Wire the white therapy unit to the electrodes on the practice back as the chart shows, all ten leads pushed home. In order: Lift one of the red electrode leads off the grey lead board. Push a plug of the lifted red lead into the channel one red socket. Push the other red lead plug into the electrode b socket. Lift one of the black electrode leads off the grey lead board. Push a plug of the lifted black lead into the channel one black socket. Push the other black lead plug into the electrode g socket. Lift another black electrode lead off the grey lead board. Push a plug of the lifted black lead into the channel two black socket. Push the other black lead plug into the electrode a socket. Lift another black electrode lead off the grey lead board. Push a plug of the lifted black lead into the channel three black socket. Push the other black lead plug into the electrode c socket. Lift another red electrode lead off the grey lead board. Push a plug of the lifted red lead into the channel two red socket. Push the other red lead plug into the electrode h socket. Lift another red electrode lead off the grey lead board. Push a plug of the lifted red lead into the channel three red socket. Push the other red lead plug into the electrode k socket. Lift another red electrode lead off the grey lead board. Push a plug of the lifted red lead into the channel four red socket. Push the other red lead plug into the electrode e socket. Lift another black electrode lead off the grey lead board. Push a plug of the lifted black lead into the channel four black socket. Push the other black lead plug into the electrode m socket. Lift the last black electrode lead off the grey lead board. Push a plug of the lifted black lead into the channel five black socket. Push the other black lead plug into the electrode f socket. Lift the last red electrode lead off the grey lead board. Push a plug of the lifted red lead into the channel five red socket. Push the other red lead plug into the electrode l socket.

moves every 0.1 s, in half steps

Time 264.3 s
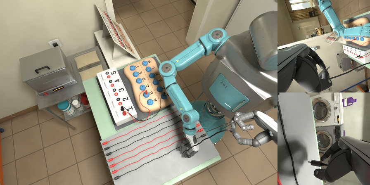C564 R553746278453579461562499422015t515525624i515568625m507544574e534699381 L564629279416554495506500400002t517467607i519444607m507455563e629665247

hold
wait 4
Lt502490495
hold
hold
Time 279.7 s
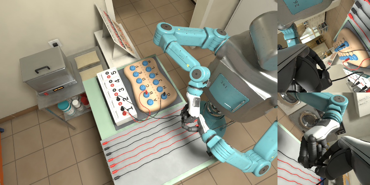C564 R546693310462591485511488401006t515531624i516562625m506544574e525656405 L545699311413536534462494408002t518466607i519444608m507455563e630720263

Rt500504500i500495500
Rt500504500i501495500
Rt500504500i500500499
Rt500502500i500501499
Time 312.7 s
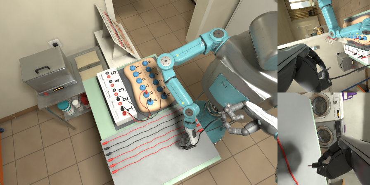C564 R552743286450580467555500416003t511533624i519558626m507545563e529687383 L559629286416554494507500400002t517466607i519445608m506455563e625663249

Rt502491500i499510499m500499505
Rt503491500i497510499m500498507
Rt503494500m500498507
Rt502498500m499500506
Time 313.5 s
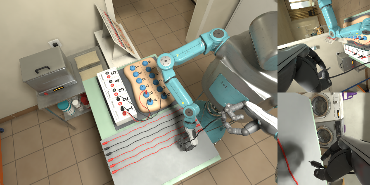C564 R552743286450580467555500416015t515525624i515569625m506543574e529687383 L559629286416554494507500400002t517466607i519445608m506455563e625663249

hold
hold
hold
hold
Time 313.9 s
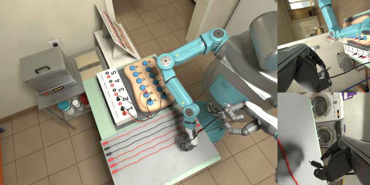C564 R552743286450580467555500416015t515526624i515569625m506543574e529687383 L559629286416554494507500400002t517466607i519445608m506455563e625663249

hold
hold
hold
hold
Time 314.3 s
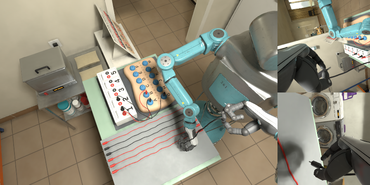C564 R552743286450580467555500416015t515526624i515569625m506543574e529687383 L559629286416554494507500400002t517466607i519445608m506455563e625663249

hold
hold
hold
R496504501491494493500
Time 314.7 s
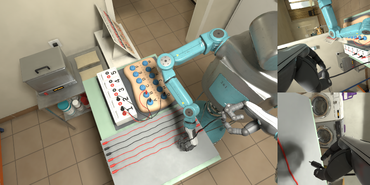C564 R552743286450580467555500416015t515526624i515569625m506543574e529687383 L559629286416554494507500400002t517466607i519445608m506455563e625663249

R495506504484488484500
R492508507480488479500
R492506507478488480500
R495504504485492488500
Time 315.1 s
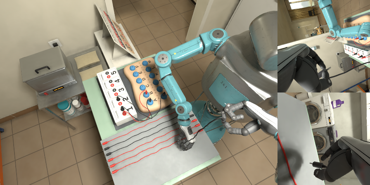C564 R551744286464580452561481423015t515526624i515569625m506543574e527692392 L559629287416554494507500400002t517466607i519445608m506455563e625663249

Lt501488495i503513490
R500500500
hold
hold
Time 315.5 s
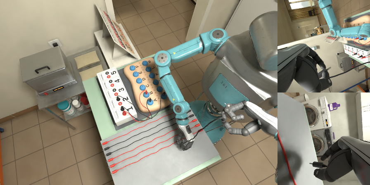C564 R551744286466580450561479424015t515526624i515569625m506543574e527693393 L559629286416554494507500400002t517466607i519445608m506455563e625663249

hold
R500500500500502500500t500504500i500495500
R498502501
R498502501497502499500t500504500i500495500
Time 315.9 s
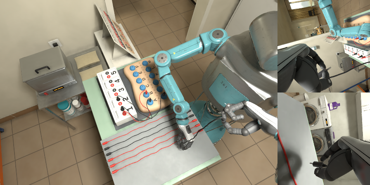C564 R551745286465580450560478423010t515529624i516565625m506543574e527693394 L559629286416554494507500400002t517466607i519445608m506455563e625663249

Rt500504500i500495500
Ri500495500
R500498500t500503500i500495500
Rt500504500i501495500
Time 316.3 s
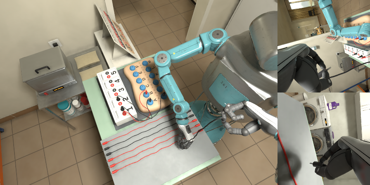C564 R551745286466579450560477423004t515532624i516560626m506543574e527694394 L559629286416554494507500400002t517466607i519445608m506455563e625663249

hold
Rt500504500i500497500
Rt500503499i500496498
R500498500t501509497i502489496m500500498
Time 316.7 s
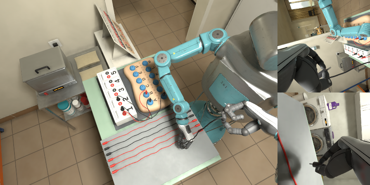C564 R551744286465579450560477423001t515534624i516558626m506543574e527694394 L559629286416554494507500400002t517466607i519445608m506455563e625663249

R499488503t501516494i503482493m500500497
R498474507t502521492i504479491 L500502500
R494452513i503480491m500500497 L499504503500502500500
R489436518t503521492i504480491m500500497 L495510504
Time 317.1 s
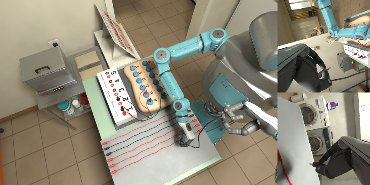C564 R550737288465579450560477423000t515535624i518556625m506543570e526690396 L559629287416554495506500400002t517466607i519445608m506455563e625664249

R480432528503500501500e485432529 L493518509502504499500
R467440539503502501500m501500497e486428539 L489528512503506501500
R446456552503502501500 L488536515503508501500
R431472562503504501500m500500497 L483544519501508502500
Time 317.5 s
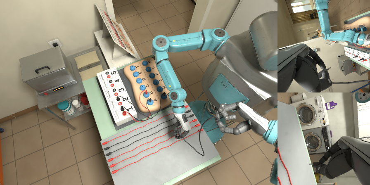C564 R541726298464579451559479422000t515535624i516556625m507543567e523676405 L557636290415553500501501400002t517466607i519445608m506455563e624669249

R421480565503504503500 L480548522501510502500
R421484565505504502500m500500497 L481552524503512501500
R434486555 L485544518503510501500
R451490542503502501500 L488534513502506499500
